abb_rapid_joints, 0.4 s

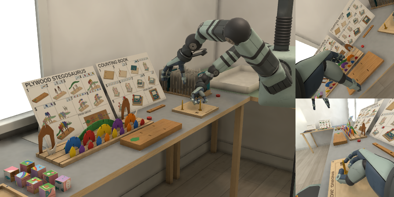R joints 106 63 32 93 -5 -52 -50, 414 -229 51, -51 66 -55, 80 60 -2, 12, tips 14 22 90, 15 57 92, 5 36 62, -8 34 55. L joints 147 39 55 117 50 -10 -34, 482 131 266, 1 0 -100, -91 41 -1, 81, tips 13 10 103, 18 -89 104, 3 -89 105, -11 -90 102. Torso joints 649. Base. Camera 144 1756 694, 26 -92 -30, -96 -27 0
T_ROB_R: MoveAbsJ [105.9,63.4,31.8,93.4,-5.3,-51.7,-50.5], vmax, fine, tool0;
T_ROB_R: g_MoveTo 12.0;
T_ROB_R: Set_thumb [14.0,22.0,90.1];
T_ROB_R: Set_index [14.9,56.9,92.0];
T_ROB_R: Set_middle [5.4,36.3,61.7];
T_ROB_R: Set_ring [-8.4,33.9,54.8];
T_ROB_L: MoveAbsJ [147.0,38.9,54.9,117.2,49.8,-9.6,-33.6], vmax, fine, tool0;
T_ROB_L: g_MoveTo 80.6;
T_ROB_L: Set_thumb [12.6,10.3,103.3];
T_ROB_L: Set_index [17.8,-89.0,104.3];
T_ROB_L: Set_middle [3.4,-89.5,105.3];
T_ROB_L: Set_ring [-10.6,-90.1,102.1];
Set_torso [649.3];
Set_base [0.0,0.0,0.0];

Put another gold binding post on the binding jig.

T_ROB_R: MoveAbsJ [108.2,64.0,31.1,94.5,-4.1,-51.8,-50.3], vmax, fine, tool0;
T_ROB_R: g_MoveTo 12.1;
T_ROB_R: Set_thumb [14.7,21.4,89.9];
T_ROB_R: Set_index [14.3,56.6,91.6];
T_ROB_R: Set_middle [5.4,36.6,62.5];
T_ROB_R: Set_ring [-8.4,33.5,55.4];
